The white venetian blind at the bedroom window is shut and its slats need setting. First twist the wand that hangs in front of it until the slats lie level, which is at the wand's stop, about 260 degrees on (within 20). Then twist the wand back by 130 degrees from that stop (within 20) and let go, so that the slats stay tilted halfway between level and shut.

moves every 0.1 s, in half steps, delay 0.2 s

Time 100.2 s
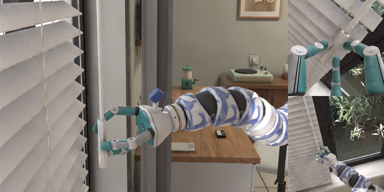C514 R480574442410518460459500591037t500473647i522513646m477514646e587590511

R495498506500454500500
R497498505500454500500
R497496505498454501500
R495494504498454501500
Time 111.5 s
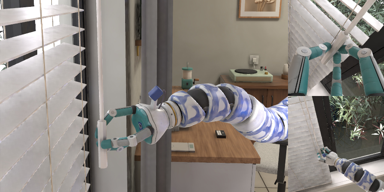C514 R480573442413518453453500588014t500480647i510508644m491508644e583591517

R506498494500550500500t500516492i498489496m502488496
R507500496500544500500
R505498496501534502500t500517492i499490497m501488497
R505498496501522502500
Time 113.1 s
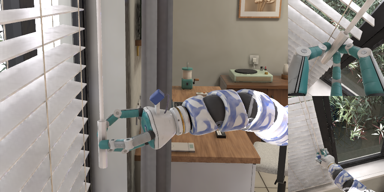C514 R481573442406518472472501596014t500479647i510507644m491507645e591587503

R497500503501456502500
R497500503500456500500e450508582
R497500503498456501500
R497500503498454501500t500518491i499489497m500488497
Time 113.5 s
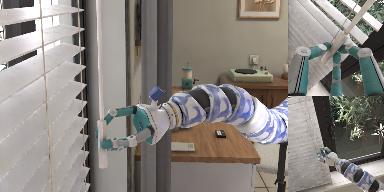C514 R480573442416518449449500586014t500479647i510507644m491507645e583592517

R495500504500454500500
R495500504500456500500
R495500504500456500500
R494500502498456501500
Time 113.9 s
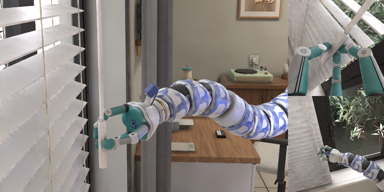C514 R479573442432518429428500569014t500479647i511507644m491507645e574591529

R494500502500456500500
R496498501501456502500
R498498501501464502500
R500496500500474500500
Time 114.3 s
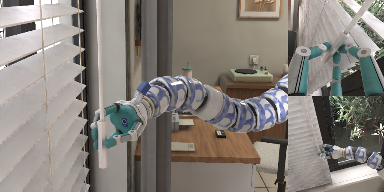C514 R479573442452517414412501548014t500479647i511507644m491507645e564589536

R502498499500486500500
hold
hold
hold
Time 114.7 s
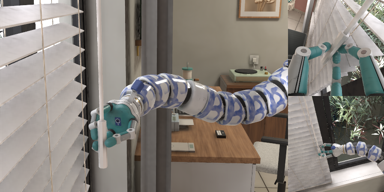C514 R479573442465517408406500535014t500479647i510507644m491507645e557584540

Rt500514494i499493498m502495498
R504498501500504500500t500505498i500497499m500497499
R504498501500510500500t500499500i501500500m499500500
R506498500500518500500t500497500i503501500m497501500
R506500500500528500500t500495500i505502500m495502500
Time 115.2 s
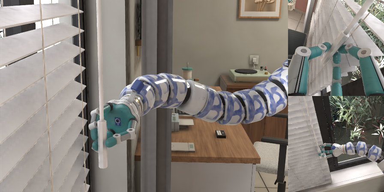C514 R479573442465517408406501535014t500479647i510507644m491508645e556584540

R508502500500536500500t500493499i511504501m487505501
R510498499501542502500t500497499i512505502m485506501
R511496496501544502500t500500499i508504502m491504501e559518467
R510496497499544502500t500502500m497501501
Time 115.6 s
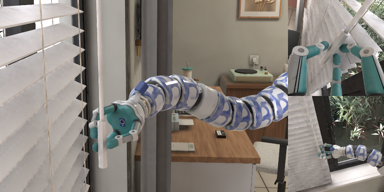C514 R479574442452518414413501549026t500473647i515510644m485510645e563588537

R510496497499544502500i500500501
R509494495499544502500
R507494496499544502500
R505494496499546502500
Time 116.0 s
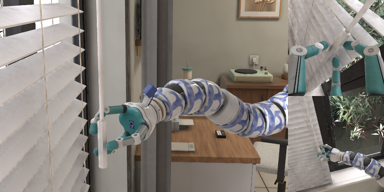C514 R480574442432518429428500569038t500473646i523513646m477513646e573591531

R507496496498546501500
R508496498500546500500
R508496498500544500500
R506496498501544502500
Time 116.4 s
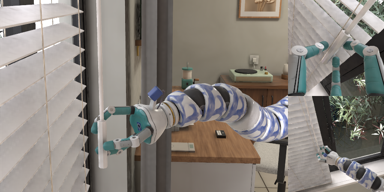C514 R480574442416517448448500585037t500474646i523513647m477513646e581591521

R507494496501544502500
R506494494501546502500
R507498496500544500500
R508496498500536500500
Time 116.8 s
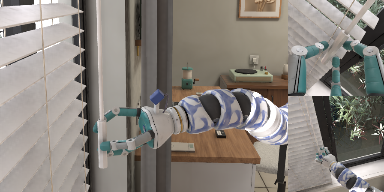C514 R480573442406517471471500596037t500474646i523513647m477513646e589588506

R506494498500528500500
R504496501
hold
hold
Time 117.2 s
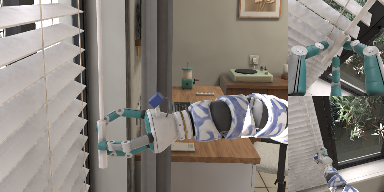C514 R481573442402516492492500600037t500474646i523513647m477513646e595582492

hold
hold
hold
hold
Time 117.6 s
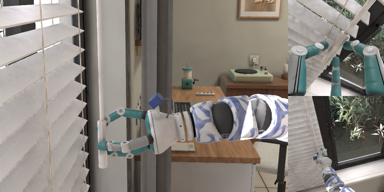C514 R481573442402517496496500600037t500474646i523513647m477513646e596580490

R499498504
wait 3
Rt500505500i496498500m504498500
hold
Rt500505500i496498500m504498500
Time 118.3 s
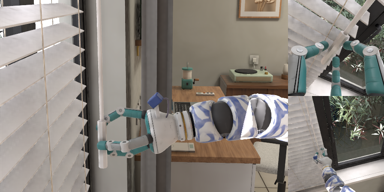C514 R481573442402517496496500600037t500474646i523513647m477513646e596580490

Rt500499500i496497500m504498500
Rt500499500i496497500m504498500
Ri496497500m504498500
Ri495498500m504498500
